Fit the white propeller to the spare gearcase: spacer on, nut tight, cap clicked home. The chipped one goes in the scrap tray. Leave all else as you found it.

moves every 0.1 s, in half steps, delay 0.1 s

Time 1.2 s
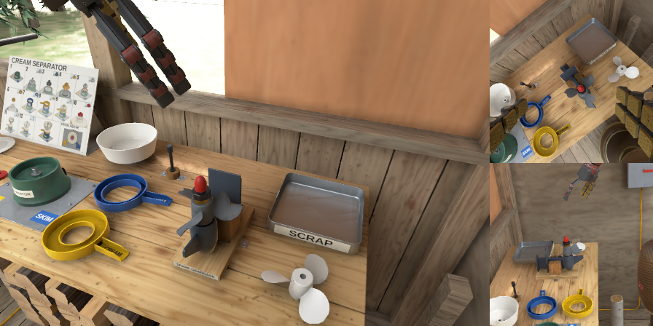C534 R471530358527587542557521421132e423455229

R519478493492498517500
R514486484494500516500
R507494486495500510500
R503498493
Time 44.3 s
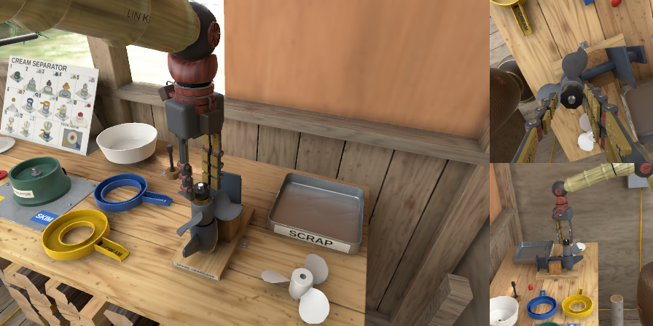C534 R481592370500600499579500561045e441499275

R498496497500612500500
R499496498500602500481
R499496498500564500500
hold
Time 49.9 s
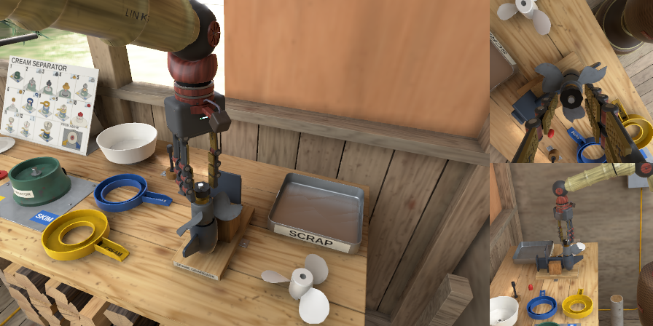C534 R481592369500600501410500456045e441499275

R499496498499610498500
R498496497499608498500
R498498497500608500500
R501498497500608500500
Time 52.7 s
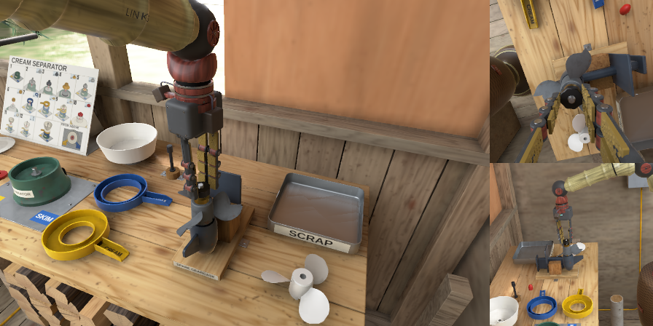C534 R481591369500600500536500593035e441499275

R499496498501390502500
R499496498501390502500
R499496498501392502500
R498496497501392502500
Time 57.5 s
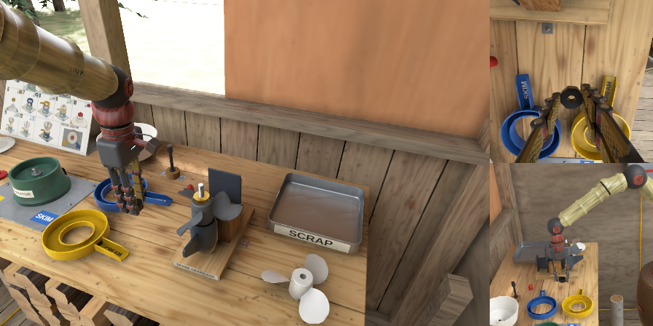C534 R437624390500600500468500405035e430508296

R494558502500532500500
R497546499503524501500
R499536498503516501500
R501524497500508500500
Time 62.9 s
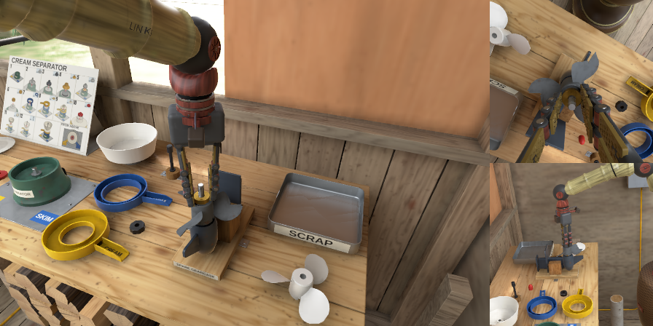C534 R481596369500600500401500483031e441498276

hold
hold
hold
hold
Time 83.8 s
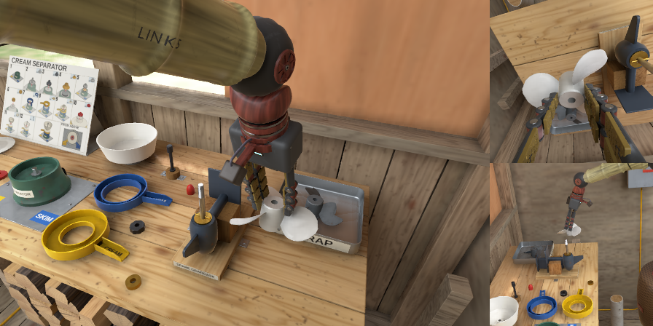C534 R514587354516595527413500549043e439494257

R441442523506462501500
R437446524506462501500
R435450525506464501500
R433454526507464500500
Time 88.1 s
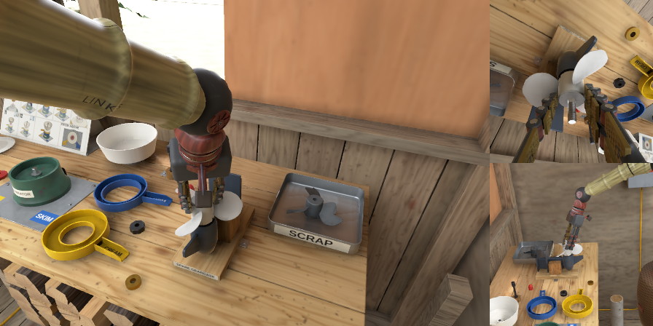C534 R481600368492591542402500480044e436496257

hold
hold
hold
hold
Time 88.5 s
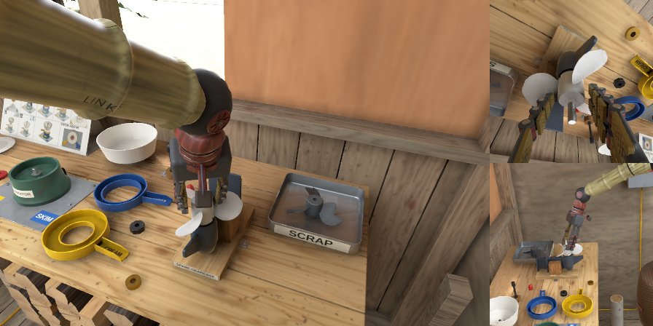C534 R481600368492591542402500480057e436496258

hold
R501468497
R501438497500498500500
R498414497499496498500
R491414494495494496490
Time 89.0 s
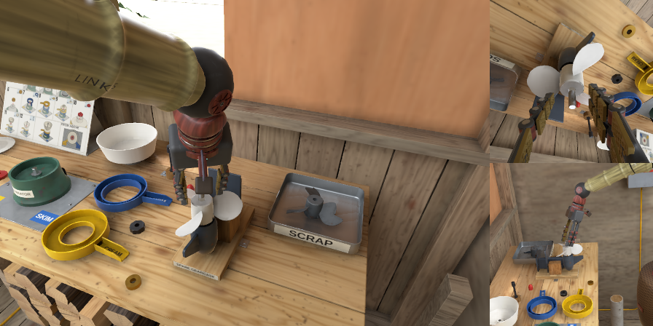C534 R481590368492591541402500479057e434494255

R476424489493488493500
R458444479492482491500
R436468470491478489500
R421492462488474489500
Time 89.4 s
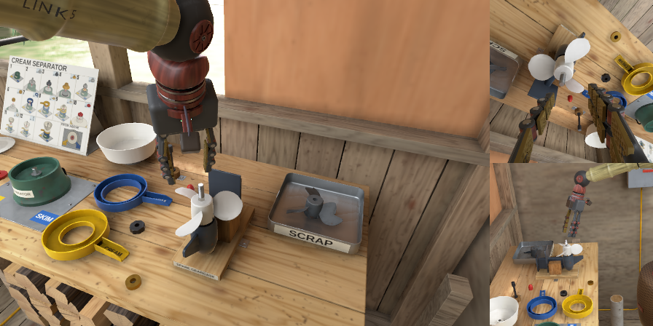C534 R475578365493593536405505470054e431493251

R415522460485472488500
R419544462484472489500
R428564465485470491500
R440576469486470493500
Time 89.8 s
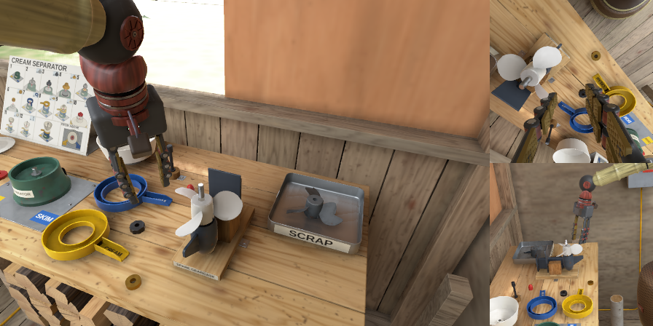C534 R456586357496597523415509448047e427493244

R452586474486470493500
R460592478484470494500
R470596483484470494500
R480596487485470495500
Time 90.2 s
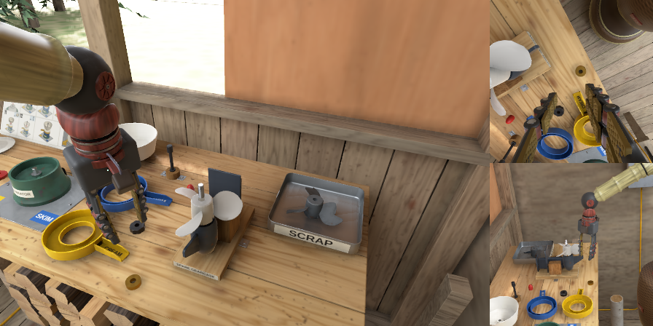C534 R446606352499599511430507429047e428494251

R488592489486472497500
R492582491489476498500
R496562493492482498500
R500542496494488499500
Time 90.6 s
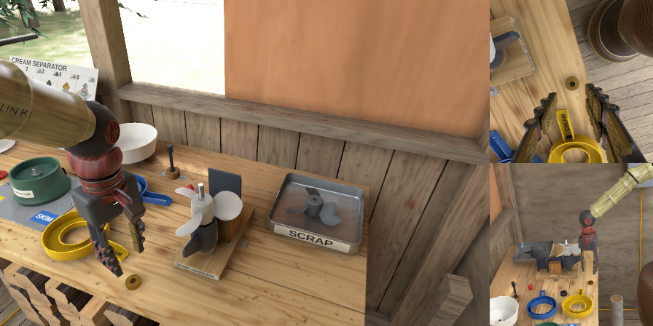C534 R444625351500600502444501417047e430498263

R501518497497494499500
hold
hold
hold
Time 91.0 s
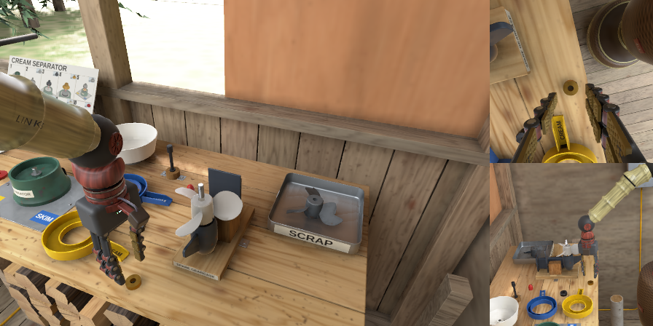C534 R444627351500600500446500416047e430498265

hold
R503498501
hold
hold
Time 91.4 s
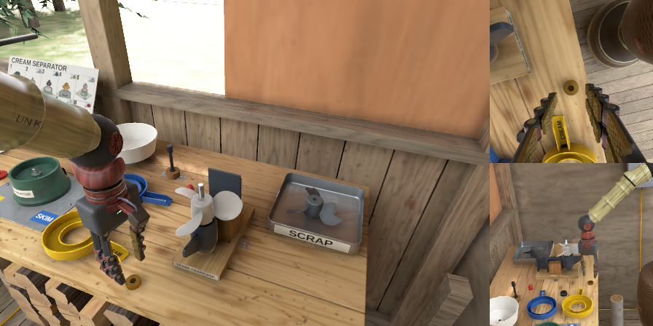C534 R444628351500600500446500416047e431498266

hold
R502522499
R502546499
R501552497
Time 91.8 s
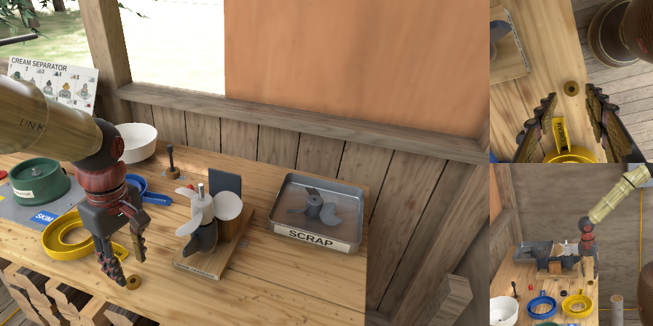C534 R444633351500600500446500416047e431500269

R502540499
R502526496
R501516494
hold
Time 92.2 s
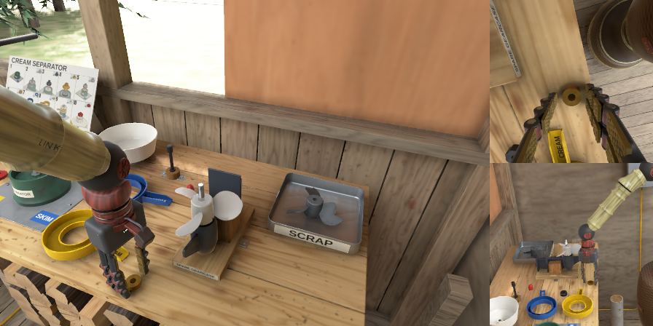C534 R444639351500600500446500416047e432501272

hold
R500498500500500500460
R502498499500500500460
R502498499500500500460
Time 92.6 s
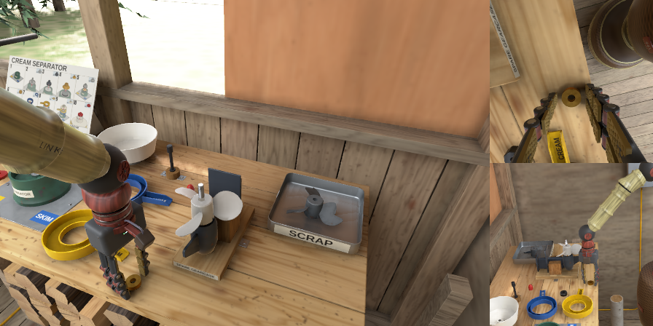C534 R444640351500600500446500416047e432502273

hold
hold
R501496497500500500460
R501498497500500500465
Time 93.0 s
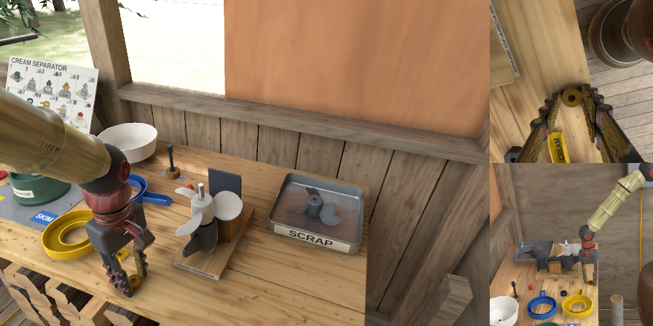C534 R444640351500600500446500416031e432502273

hold
hold
hold
hold
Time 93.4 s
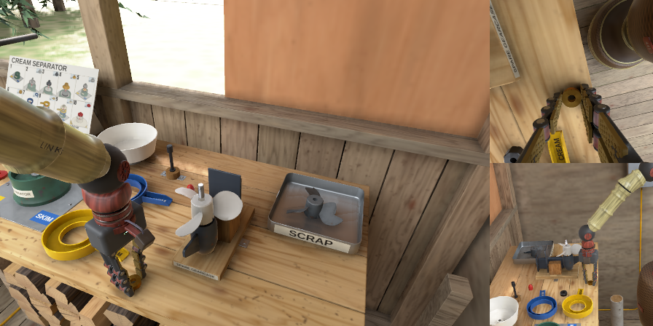C534 R444640351500600500446500416030e432502273

hold
R502476499500492500500
R502456499500482500500
R503438501500474500500
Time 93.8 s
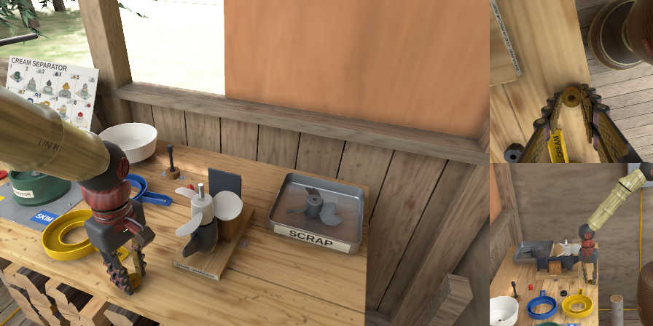C534 R444636351500600500451500413030e431500270

R504432500500468500500
R508426502500466500500
R511428502498464501500
R513430506498464501500
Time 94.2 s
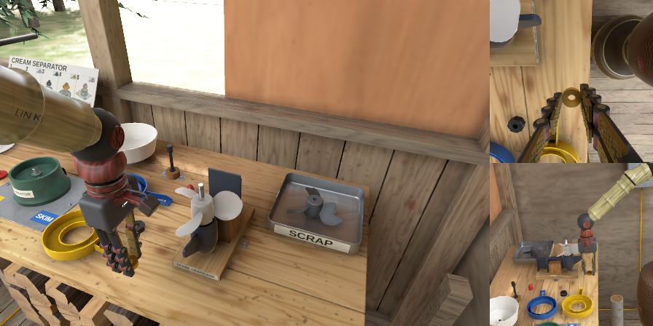C534 R446621352500600500475500403030e430497263

R516432506500464500500
R520430509500466500500
R521432508500466500500
R526434512500464500500
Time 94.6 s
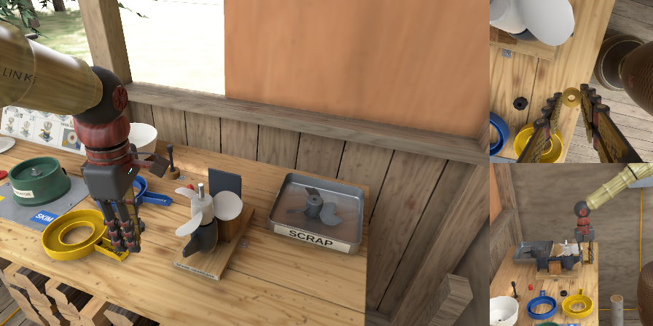C534 R450607354500600500501500400030e430495259

R529436512500464500500
R531438516500464500500
R537440517500466500500
R541444519500466500500
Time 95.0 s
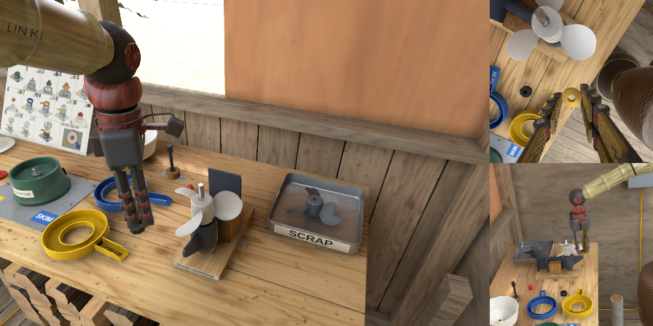C534 R456594357500600500527500404030e431494260

R543448520500464500500
R547454522500464500500
R550458523502466499500
R554464525502466499500
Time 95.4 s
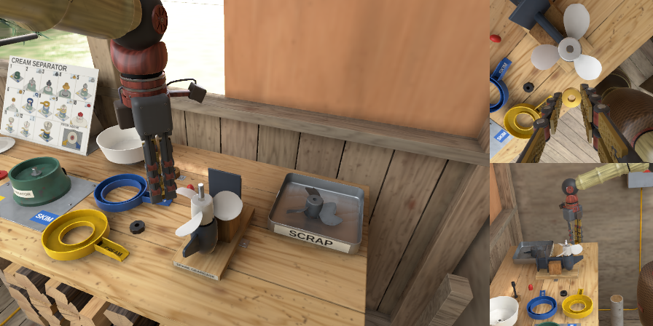C534 R467584362500600500552500414030e434494265

R557472525500464500500
R555486527500466500500
R551500524502470499500
R536514515502476499500
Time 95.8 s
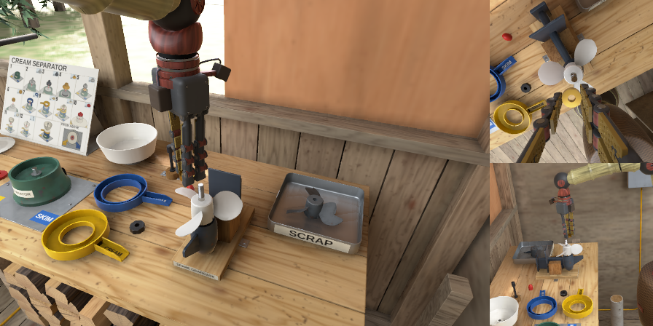C534 R478581368499600500571500430030e439496272

R520520506502482499500
R506522501502490499500
R499518498
R499516498
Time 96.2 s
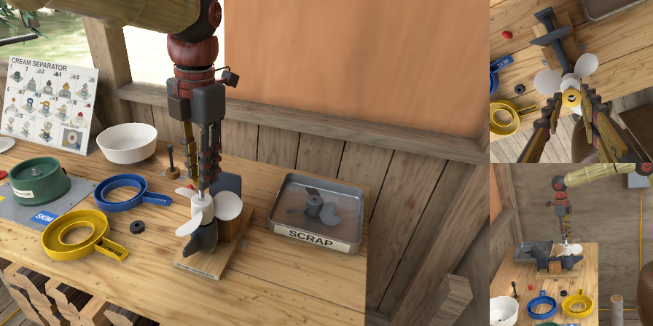C534 R481586370500600500577500436030e441497274

R499514498500500500500
hold
hold
hold
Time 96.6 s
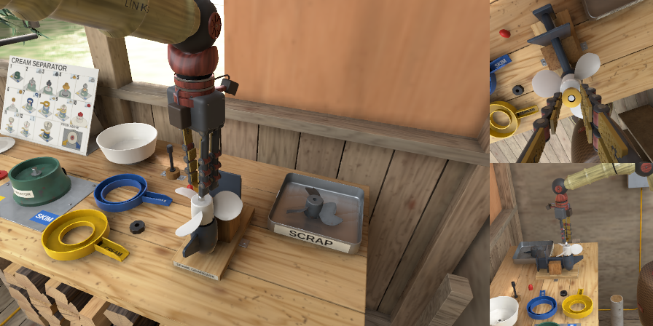C534 R481589370500600500577500437030e441498275

R499512498
R499528498
R501530497
R501520497
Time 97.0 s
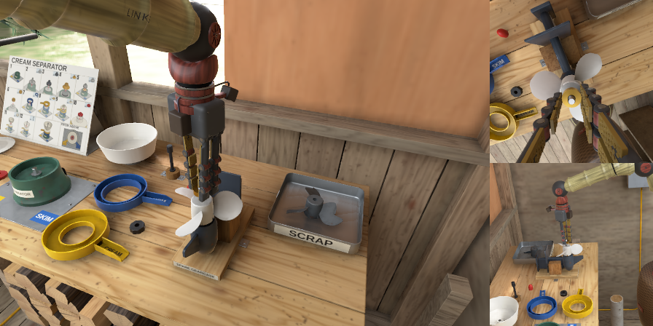C534 R481594370500600500577500437030e441498276

R501514497
R501510497
R501506497
R500500500500500500510
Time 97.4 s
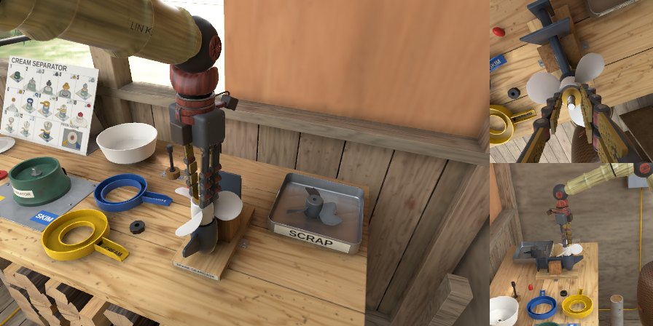C534 R481596369500600500577500437030e441499276

R500498500500500500509
hold
hold
R501498497
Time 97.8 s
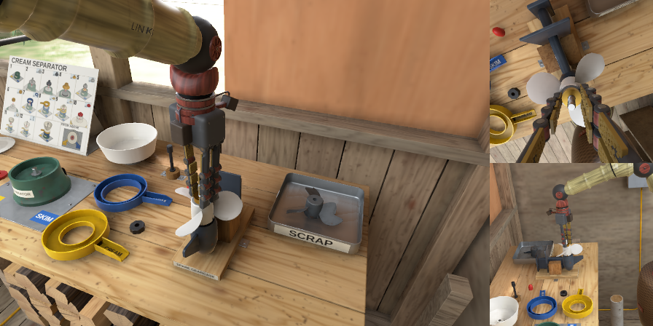C534 R481597370500600500577500436035e442499277

hold
hold
hold
hold
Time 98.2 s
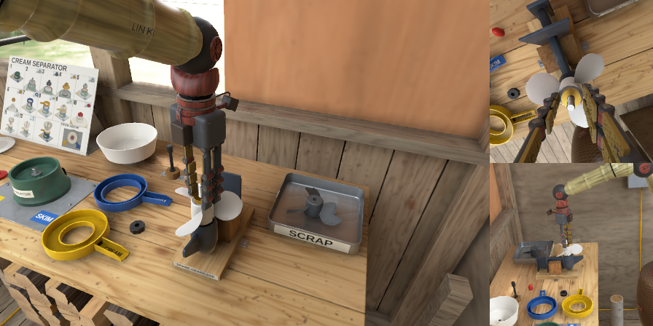C534 R481597370500600500577500437039e441499276

hold
hold
hold
R496496498
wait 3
R499468498
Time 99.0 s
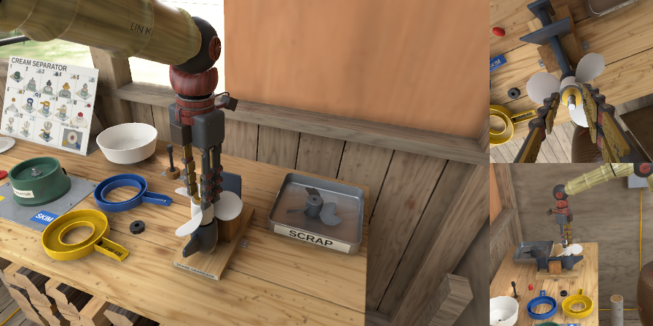C534 R481596370500600500577500437039e441499276

R499440498
R493432500500498500500
R481446503500496500508
R459468517500494500500
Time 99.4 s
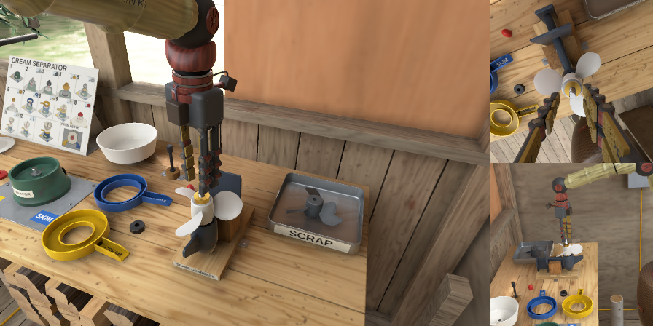C534 R480586370500600500578500437039e440497274

R436490527500490500500
R418514536500488500500
R409528539500488500500
R408544538500486500500
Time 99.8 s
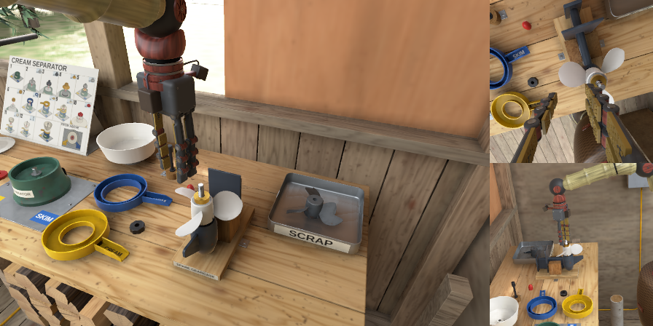C534 R466586377500600500582500443047e437497276

R414552536500486500500
R421562532501488502500
R427570530501488502500
R436580527501486502500
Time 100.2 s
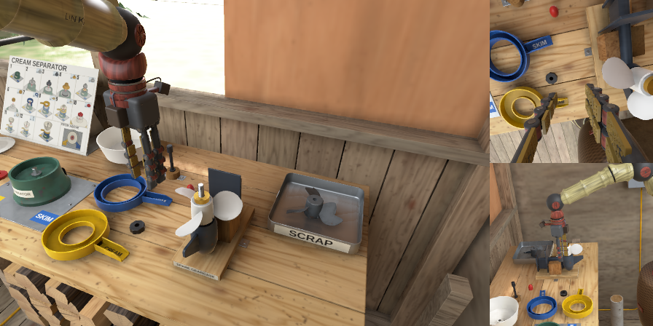C534 R445600385501600499588499452047e432501285

R446586523501486502500
R460590516501488502500
R473586510501488502500
R488568503501490502500
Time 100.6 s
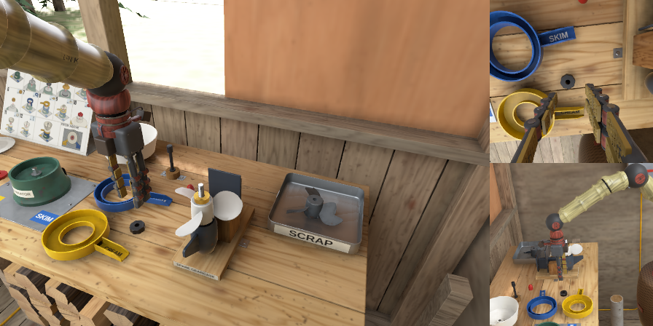C534 R436617390501600499592499460047e430505292

R496546500
R502522499503498501500
hold
hold
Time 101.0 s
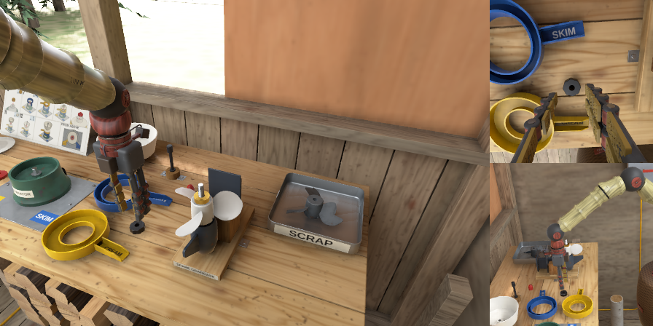C534 R435626390500600500593499464047e430508297

R501496497
hold
hold
R503498498
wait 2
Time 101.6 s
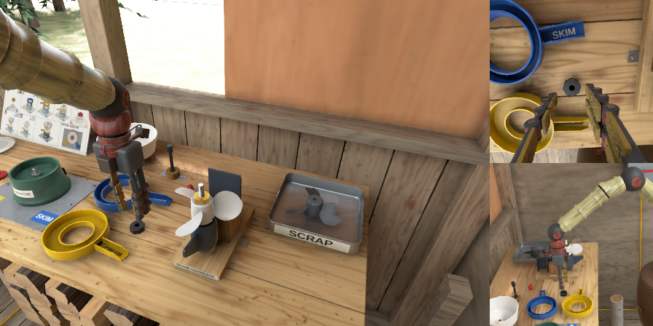C534 R435626390500600500593500464047e430508297

hold
R502522499
R502548499
R503558498
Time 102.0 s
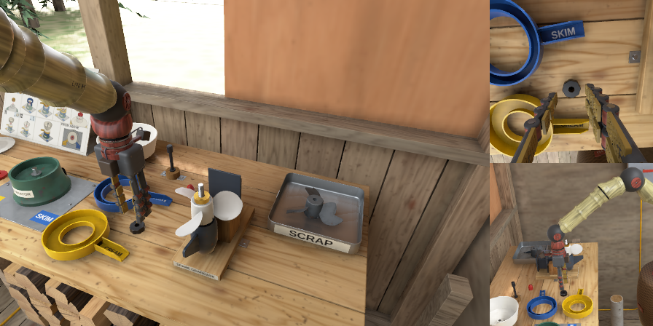C534 R435632390500600500593500464047e430510299

R502544499
R501530497
R501516497
R502506496
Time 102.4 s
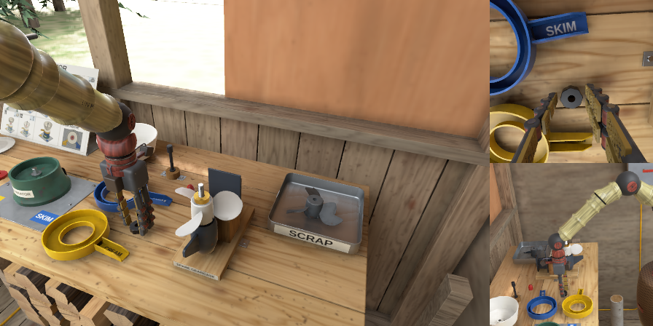C534 R435639390500600500593500464047e430513302

hold
hold
R502496499501500502479
hold
